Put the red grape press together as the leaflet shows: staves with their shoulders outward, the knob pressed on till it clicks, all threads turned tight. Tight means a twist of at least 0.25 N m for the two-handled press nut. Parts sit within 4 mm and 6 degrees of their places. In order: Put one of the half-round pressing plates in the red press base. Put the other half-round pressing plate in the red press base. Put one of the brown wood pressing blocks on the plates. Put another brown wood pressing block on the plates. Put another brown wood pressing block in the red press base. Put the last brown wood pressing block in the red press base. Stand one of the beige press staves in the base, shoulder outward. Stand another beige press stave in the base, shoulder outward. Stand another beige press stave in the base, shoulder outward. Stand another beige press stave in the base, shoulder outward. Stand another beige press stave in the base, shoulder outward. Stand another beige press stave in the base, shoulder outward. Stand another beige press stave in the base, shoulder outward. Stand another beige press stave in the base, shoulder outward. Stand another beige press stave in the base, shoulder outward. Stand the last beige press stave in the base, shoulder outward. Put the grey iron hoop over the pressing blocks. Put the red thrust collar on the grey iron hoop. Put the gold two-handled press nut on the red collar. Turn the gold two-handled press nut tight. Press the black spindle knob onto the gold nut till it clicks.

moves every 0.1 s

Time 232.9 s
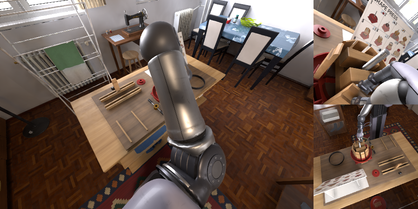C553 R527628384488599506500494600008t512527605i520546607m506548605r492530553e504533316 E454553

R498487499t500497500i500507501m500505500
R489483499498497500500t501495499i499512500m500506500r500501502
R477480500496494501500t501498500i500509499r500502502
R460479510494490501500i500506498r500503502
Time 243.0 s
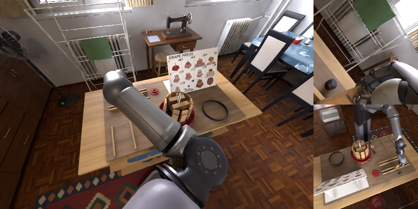C553 R444639400503599516469486594004t513532604i520549605m505548605r492530554e474564310 E454553

Re509492507
Re509493507
Re509493506
Re509494507
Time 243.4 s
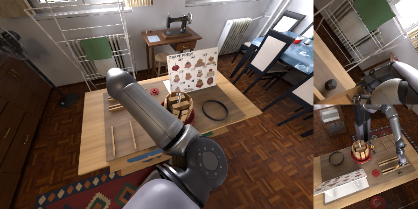C553 R444639400503599516469486594004t513532604i520549605m505548605r492530554e477561312 E454553

Re509495508
Re509495507
Re510495508
Re510496508
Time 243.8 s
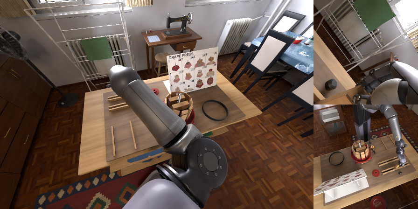C553 R444639400503599516469486594004t513532604i520549605m505548605r492530554e480560315 E454553

Re511496509
Re513496509
Re514496510
R501494499e514494510
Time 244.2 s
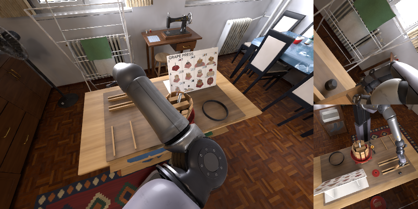C553 R444639400503599516469486594004t513532604i520549605m505548605r492530554e483559318 E454553

R500486499e513490507
R500476499e512484503
R499467499e512480501
R507465491501504499500e504470489
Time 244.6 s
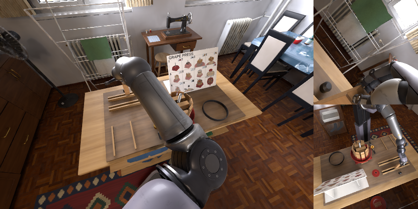C553 R444632400503599516469486594004t513532604i520549605m505548605r492530554e487554319 E454553

R519467477502511499500e490461472
R535474462503520498500
R549479450504527498500
R558483444505532497500e466469432
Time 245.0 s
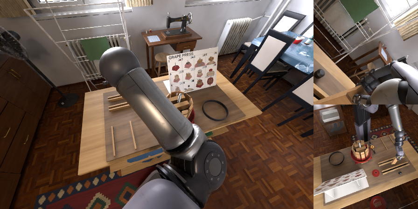C553 R454625389508598517488484598004t513532604i520549605m505548605r492530554e482542307 E454553

R563486441505535497500e474475436
R565489440505536496500e488476448
R565491439505537495500e503474463
R564493439504536495500e516471479
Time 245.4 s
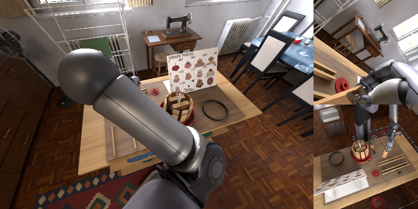C553 R475621370519597517526478594004t513532604i520549605m505548605r492530554e476534289 E454553

R563493439504536494500e527469492
R562494439503536494500e534469504
R561494439503536494500e532474505
R558496445502534495500e523482503
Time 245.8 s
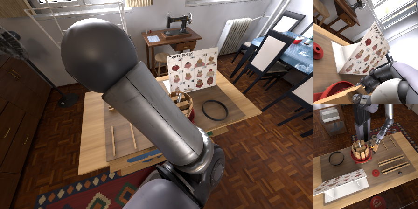C553 R495619351529595512558472576004t513532604i520549605m505548605r492530554e484524287 E454553

R555498455502530495500e513490501
R546501468502524496500e506497502
R536503482502517497500
R524503492501510498500
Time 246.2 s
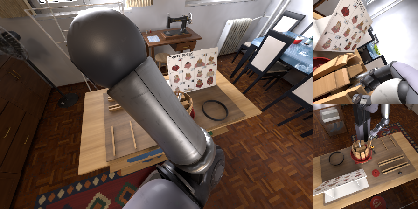C553 R509620342535593506574468559004t513532604i520549605m505548605r492530554e487522287 E454553

R513502497
R505501498500502499500
hold
hold
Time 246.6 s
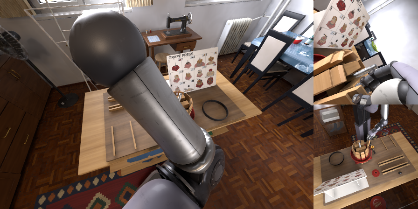C553 R512620341536593505576468557004t513532604i520549605m505548605r492530554e487522288 E454553

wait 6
R500501500
R501502501500499500500
R503504501499499499500
R504505501498498499500
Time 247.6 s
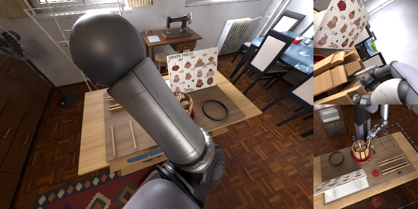C553 R512621342536593505575467557004t513532604i520549605m505548605r492530554e487523288 E454553

R504506501
R502505501499498500500
R500504500
R498503500
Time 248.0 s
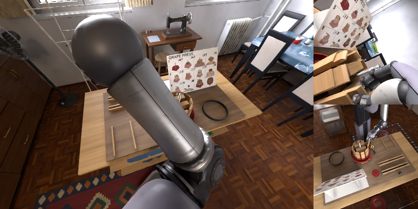C553 R513623342537593504574468559004t513532604i520549605m505548605r492530554e486524290 E454553

R497502499
R495501500
R495500500
R498500500500500502500
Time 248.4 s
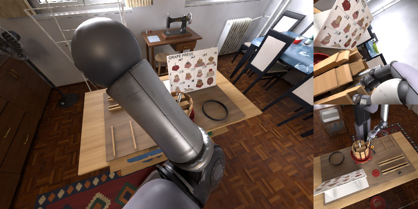C553 R512624342537593504574468559004t513532604i520549605m505548605r492530554e485525290 E454553

R503500500499500504500
R506500501499500506500
R508500501498500507500
R509500501499500507500
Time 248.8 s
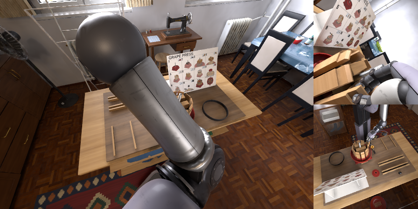C553 R513624343532595503576473559004t513532604i520549605m505548605r492530554e488523291 E454553

R508500500499499506500
R507501500499499506500
R507502500499500506500
R507503500499500505500e510496506
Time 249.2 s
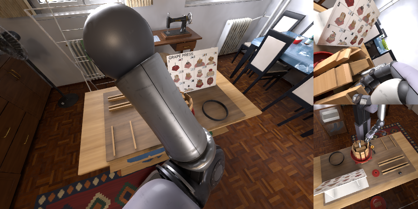C553 R515625343525597502577479560004t513532604i520549605m505548605r492530554e490522291 E454553

R507503500499500505500
R506504500499500504500
R505505500499500504500
R504505500
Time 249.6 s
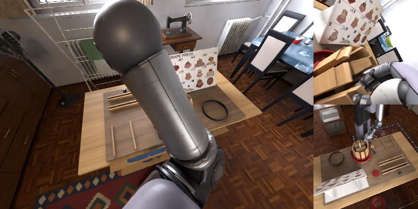C553 R517626343520598501578484561004t513532604i520549605m505548605r492530554e493521293 E454553

R503506500500500502500
R503506499500500502500
R503506499500500502500
hold
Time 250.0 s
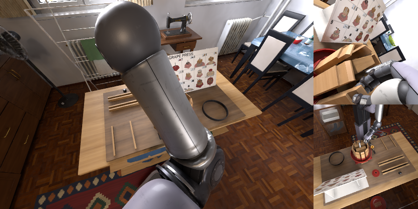C553 R518628344518598500578486561004t513532604i520549605m505548605r492530554e492522294 E454553

hold
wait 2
Rt501509497i499497499m500496498r500499501
R499498499t500502500i500499500m500499500r500499500
R499497499t500499500i500501500m500501500r500500499
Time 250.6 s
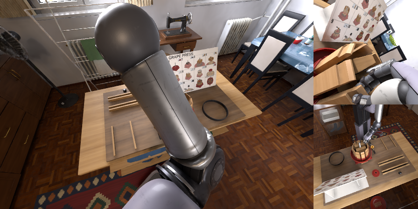C553 R519629344517599500578486561005t513531605i520549605m506549606r492529554e492522295 E454553

R499496499t500498500i500502500m500502500r500501499
R500492499t500497500i500504500m500504500
R500487500500499500500t500494500i500505500m500505500r500501501
R500479507498494501500i500503500r500502501
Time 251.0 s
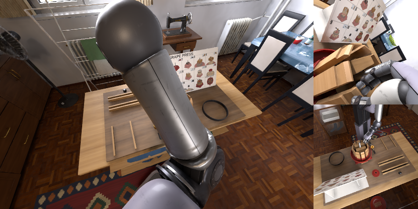C553 R519627344517599500578486561013t513527605i520553605m506553606r492530554e494521293 E454553

R501474518495487503500r500503502
R507471533491477505500e554479503
R516472546488468506500r500502501
R530480553486461507500e577491519
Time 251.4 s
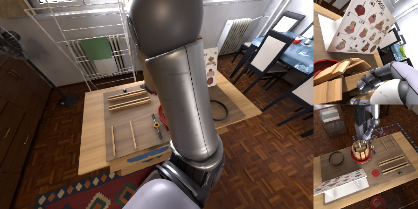C553 R520619352513599495565495576018t513524605i520554605m506555606r492533555e508515294 E454553

R542490553485459507500e582501524
R548499545486461505500e580510523
R547505535489466504500e573516520
R544508527490469503500e557518517
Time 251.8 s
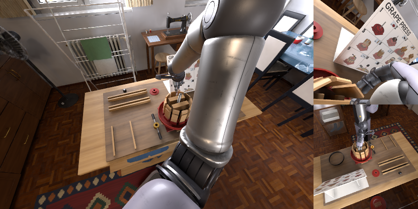C553 R533617367510598484527513595018t513524605i520554605m506555606r492533555e533516301 E454553

R542511520492471503500e541518515
R541513517493472502500e530519515
R541515514494472501500e525520516
R542519512494471501500e525524517
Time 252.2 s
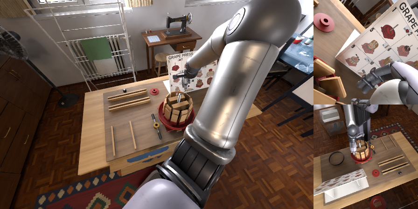C553 R547621373512597478497522597018t513524605i520554605m506555606r492533555e546522306 E454553

R544526509494468502500e528529519
R546534506494466502500e531535520
R550542502494462502500e535544521
R554549499494459502500e536552521
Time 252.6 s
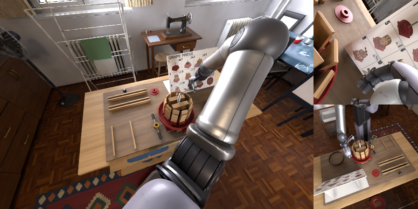C553 R562631376519595477463529588018t513524605i520554605m506555606r492533555e555532312 E454553

R556554496494457502500e533560522
R555556495495457501500e526566523
R548554494496462501500e518565520
R540548495497468500500e513562516
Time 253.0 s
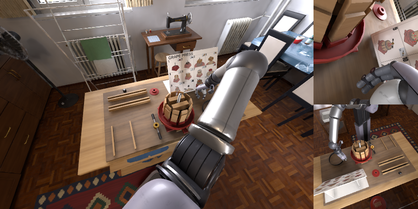C553 R577646375526595480431533565018t513524605i520554605m506555606r492533555e564552319 E454553

R529538495498477500500e510551510
R520527496498485499500e508539505
R512516497499492499500e504524502
hold
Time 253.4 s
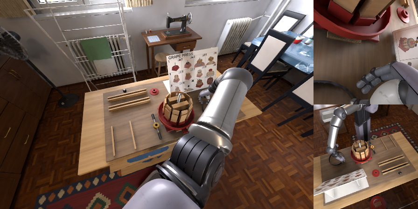C553 R587659374530594484417534543018t513524605i520554605m506555606r492533555e566566321 E454553

hold
hold
hold
R498508498500499500500t500503500i500498500m500497500
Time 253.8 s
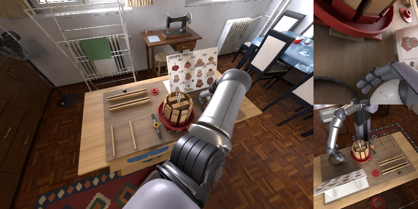C553 R588660374531594484416534542018t513524605i520554605m506555606r492533555e567567321 E454553

R497516498t500506499m500497499
R497521498t500502500i500499500m500499500
R498519499i500499500m500499500
R498512499t500499500
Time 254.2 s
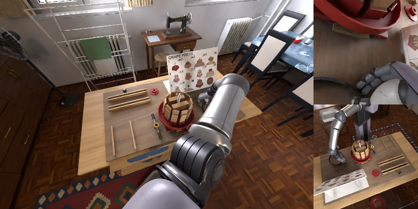C553 R587666374531594484416534542013t513527605i520553605m506553606r492533555e568571321 E454553

R499506499
hold
hold
hold
Rt500504500i500495500m500495500
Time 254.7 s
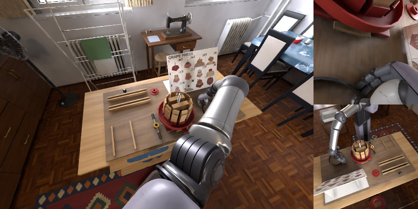C553 R588667374531594485416534542013t513527604i520552605m506552606r492533555e569573321 E454553

Rt500505500m500494500
Rt500505500i500494500m500494500
Rt500505500i500494500m500494500
Rt500505500i500494500m500499500
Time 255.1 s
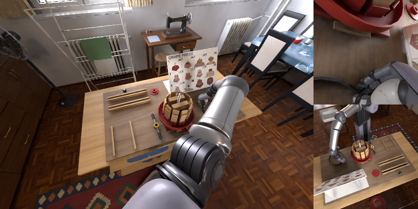C553 R588667374531594485416534542002t513532605i520546606m506546606r492533555e569573321 E454553

Rt500502500i500496499m500498499
Rt501508497i499496498m499495497r500500499
Rt502515493i498493496m499491495r500500498
Rt502520491i497490496m499490495r500500497
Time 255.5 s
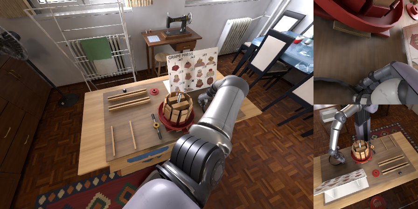C553 R588667374531594485416534542000t513533604i520544606m505544605r492533554e569573321 E454553

Ri497491496
Ri497491496r500500498
Rr500500498
Rr500500498
hold
Rr500500498
hold
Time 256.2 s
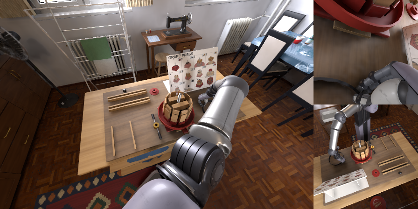C553 R587667374530594485416534542000t513533604i519544605m506544605r492534550e569573321 E454553

hold
R498497498r500501498
hold
hold
hold
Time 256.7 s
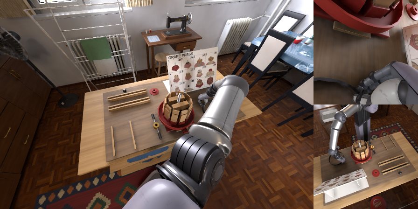C553 R587667374530594485416534542000t513533604i519544605m506544605r492534547e568573321 E454553

Rt502520491r499501499
R499498499
hold
Rr500498501
hold
hold
Rr500498501
Rr500498501
Ri499492497m499492496
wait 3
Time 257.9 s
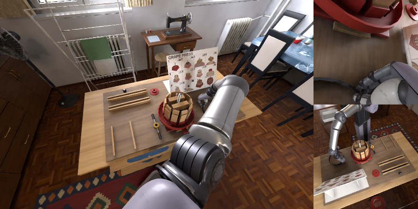C553 R587667374530594485416534542000t513533604i521544605m507544605r491531549e568573321 E454553

hold
R499495499
R499491499
R499484499
R498477499
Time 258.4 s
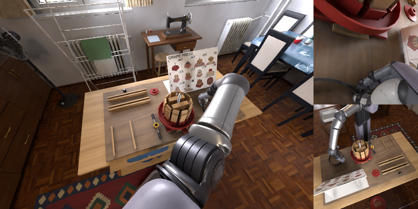C553 R587664374530594485416534542000t513533604i521544605m507545606r491531549e568571321 E454553

R498471499
R499469498
R499476498
R500485499
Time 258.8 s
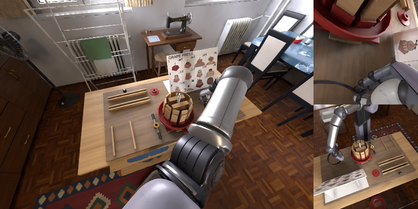C553 R587656374530594485416534542000t513533604i521543605m507545606r491531549e566563322 E454553

hold
hold
R499498499
hold
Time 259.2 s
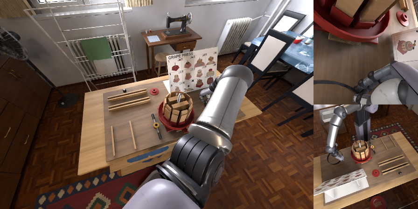C553 R587655374530594485416534542000t513533604i521543605m507545606r491531549e565562321 E454553

R496493499
R493485499500501499500
R485471499499504498500
R474457498499507498500
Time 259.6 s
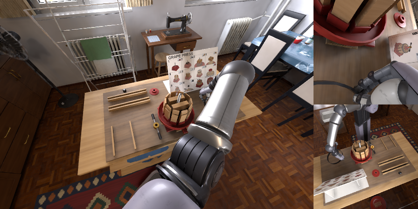C553 R585651374531594484417535543000t513533604i521543605m507545606r491531549e563559321 E454553

R464446499498510497500e466448498
R457439499498512497500e459445495
R452437499497513496500e453447492
R450438499497514496500e451452489
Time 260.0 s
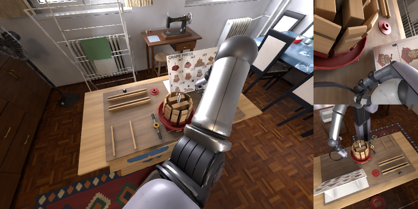C553 R572632374531593478424538553000t512533604i520543605m507546606r491531549e552541320 E454553

R447440498497514496500e448457487
R444443498498515497500e446462485
R440446498498515497500e444467482
R436450497499515497500e443472480
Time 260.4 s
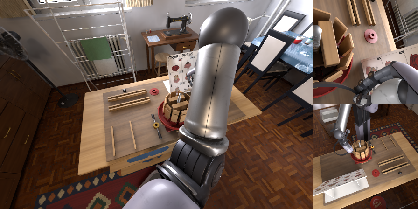C553 R554614373530591471435541564000t512533604i520543605m507546606r491531549e535528315 E454553

R432458496500516497500e441478478
R428467495503516497500e440483476
R429482495504515497500e443490478
R435499494504512497500e450497483
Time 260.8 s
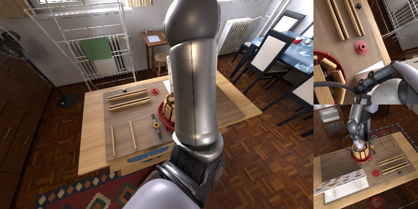C553 R532604372528591469448541575000t512533604i520543605m507546606r491531549e517521307 E454553

R450516495503508498500e464504494
R470531496e480509505
R486535498e493511511
R496530498500501500500e500510512
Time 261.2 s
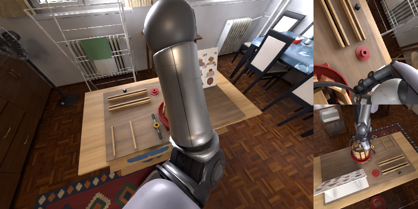C553 R522612371527591470453540579000t512533604i520543605m507546606r491531549e508523307 E454553

R499520498e502507509
Re501504505
R499503498
hold
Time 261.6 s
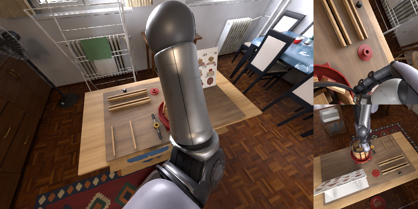C553 R522617371527591470453540579000t512533604i520543605m507546606r491531549e508524309 E454553

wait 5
R500499499
hold
hold
R499502499498503496500
